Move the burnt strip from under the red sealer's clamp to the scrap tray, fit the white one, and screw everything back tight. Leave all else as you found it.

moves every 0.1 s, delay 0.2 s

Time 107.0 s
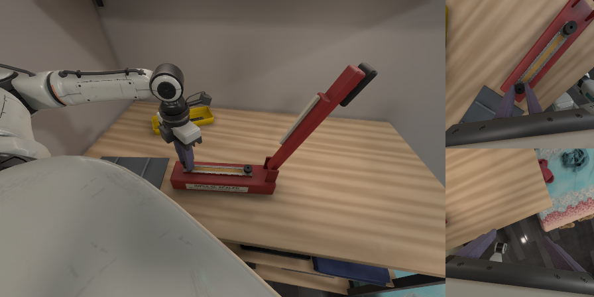C546 R633570271500600500577500436128e621513198 L474606338500600500569500428026e401539324 E540546

L499503500
hold
L500501500500504500500
L500501500500523500500
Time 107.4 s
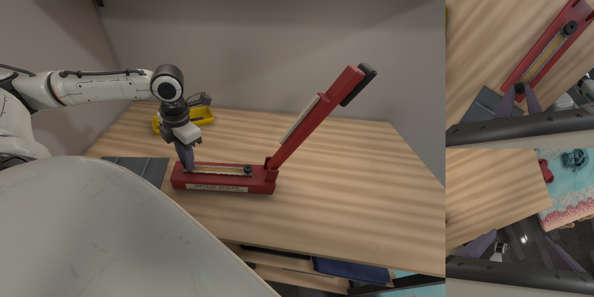C546 R633570271500600500577500436128e621513198 L474607338500600500569500427026e401539324 E540546

L500501500500543500500
L500501500500552500500
L500501500500551500500
L500501500500532500500
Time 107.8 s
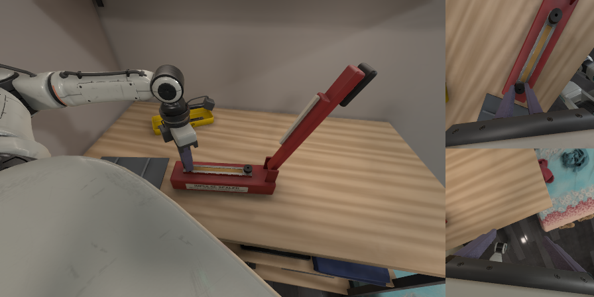C546 R633570271500600500577500436128e621514198 L474607338500600500532500405026e401539324 E540546

L500501500500511500500
hold
hold
L500501500500500500510
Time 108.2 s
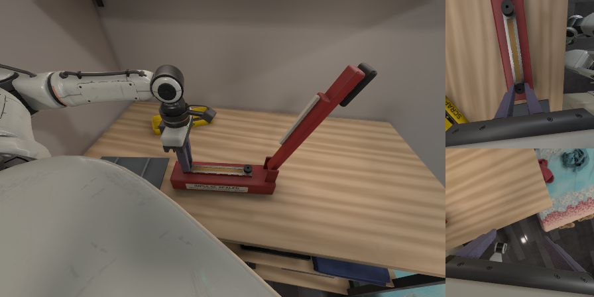C546 R633570271500600500577500436128e621513198 L474607338500600500494500400026e401539324 E540546

L500501500500500500503
L500501501
L498501502
L490500503
L483500503
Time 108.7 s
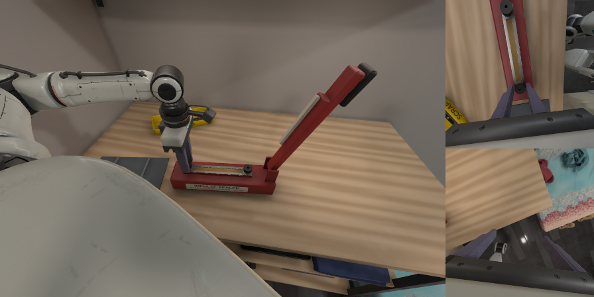C546 R633570271500600500577500436128e621513198 L474607339500600500493500400029e400539324 E540546

L487500501
L498499498
L518500495
L533500495e527519525
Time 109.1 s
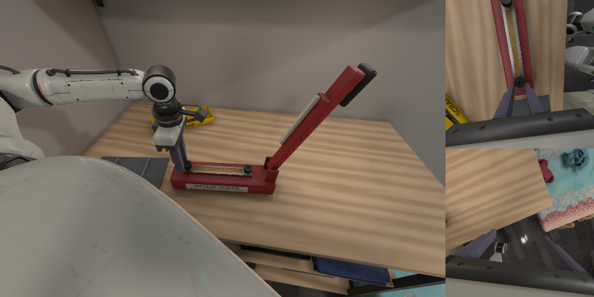C546 R633570271500600500577500436128e621513198 L470607339500600500493500400029e397536320 E540546

L526500499
L508500502
L482500505
L467500504
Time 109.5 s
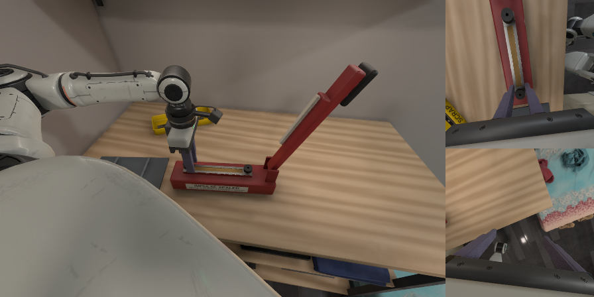C546 R633570271500600500577500436128e620513197 L479607338500600500493500400029e404541327 E540546

L474500502
L493500498
L517500495
L533500496
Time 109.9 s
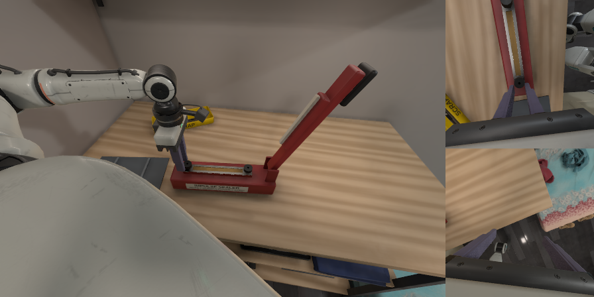C546 R633570271500600500577500436128e621513198 L470607339500600500494500400029e397536320 E540546

L527500498
L508500502
L482500505
L467500504
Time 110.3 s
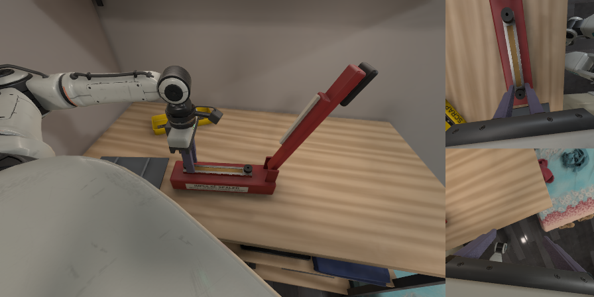C546 R633570271500600500577500436128e620513197 L479607338500600500493500400029e404541327 E540546

L474500502
L492500498
L517500495
L533500496
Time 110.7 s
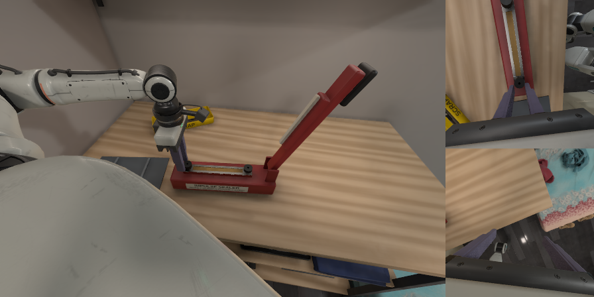C546 R633570271500600500577500436128e621513198 L470607339500600500494500400029e397536320 E540546

L526500498
L507500502
L483499505
L468500505
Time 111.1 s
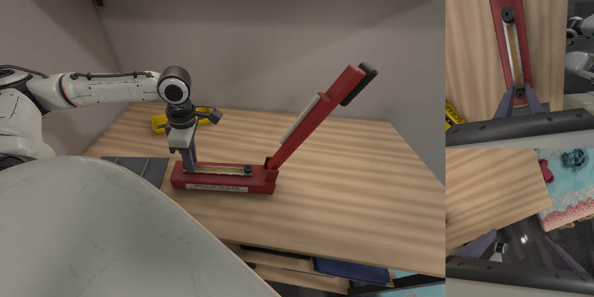C546 R633570271500600500577500436128e620513197 L479607338500600500493500400029e404541327 E540546

L474500502
L492500498
L517500495
L533500496
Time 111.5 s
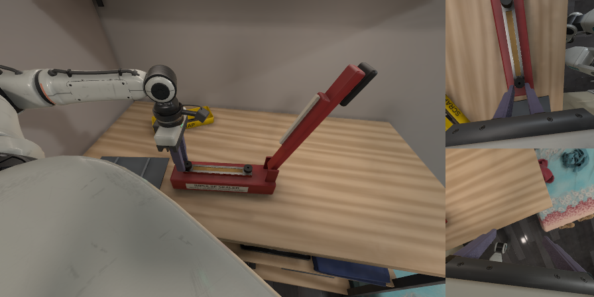C546 R633570271500600500577500436128e621513198 L470607339500600500494500400029e397536320 E540546

L526500499
L508499502
L483499505
L467500505
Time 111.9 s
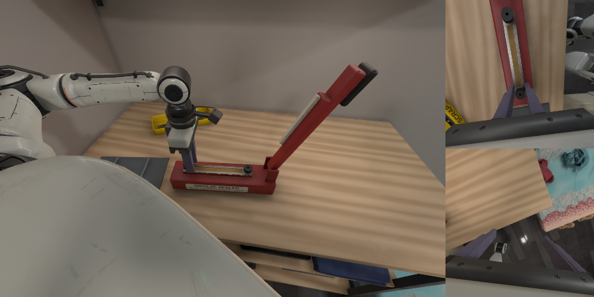C546 R633570271500600500577500436128e620513197 L479607338500600500494500400029e404541327 E540546

L473501502
L492500498
L517500495
L533500496
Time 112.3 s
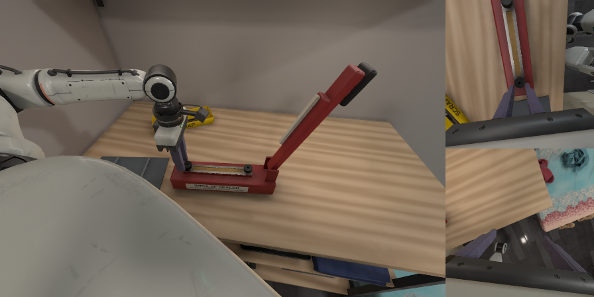C546 R633570271500600500577500436128e621513198 L470607339500600500494500400029e397536320 E540546

L526500498
L508500502
L483500505
L467500504
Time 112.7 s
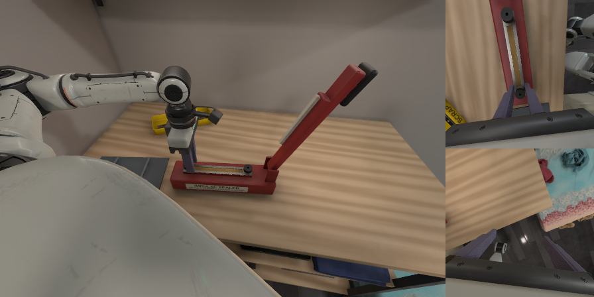C546 R633570271500600500577500436128e620513197 L479607338500600500494500400029e404542327 E540546

L473500502
L489500499
L498500497
L500500498
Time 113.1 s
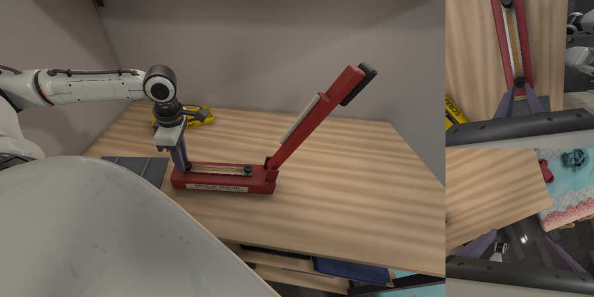C546 R633570271500600500577500436128e621513198 L470607339500600500494500400029e397535320 E540546

hold
hold
L519500498
L535500497
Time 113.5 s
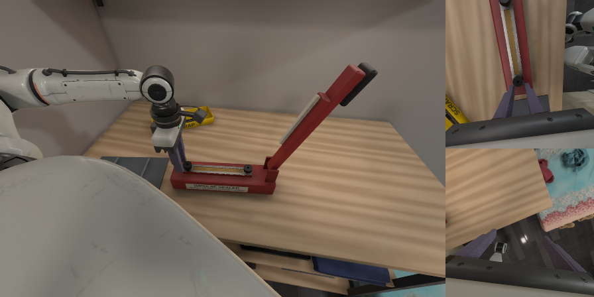C546 R633570271500600500577500436128e621513198 L469607338500600500494500400029e396535320 E540546

L528500498
L509500502
L483500505
L467500504
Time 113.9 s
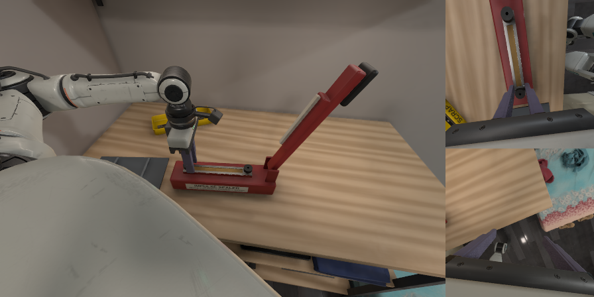C546 R633570271500600500577500436128e620513197 L479607338499600500494500400029e404542327 E540546

L471500502
L491500499
L517500496
L533500496
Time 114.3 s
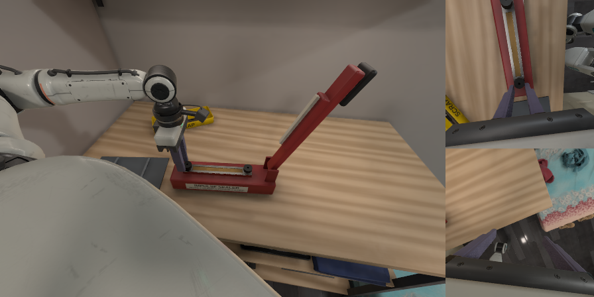C546 R633570271500600500577500436128e621513198 L470607339500600500494500400029e397536320 E540546

L527500498e522515519
L508500502
L483500505
L467501504
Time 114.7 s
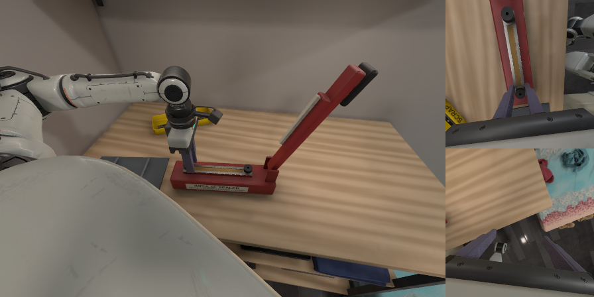C546 R633570271500600500577500436128e620513197 L479608338500600500494500400029e404541327 E540546

L472500502
L490500499
L516501496
L533500495
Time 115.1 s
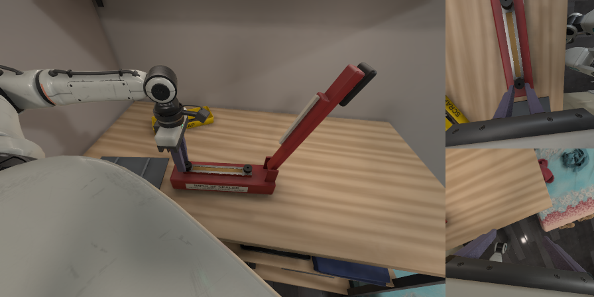C546 R633570271500600500577500436128e621513198 L470608339500600500494500400029e397536320 E540546

L526500498
L508500502
L483499505
L467500504
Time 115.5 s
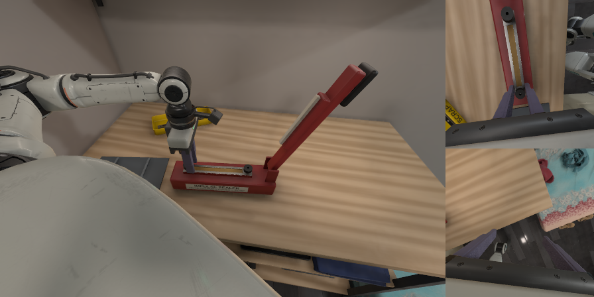C546 R633570271500600500577500436128e620513197 L479608338500600500494500400029e404542327 E540546

L472500502
L491500499
L517501496
L533500495
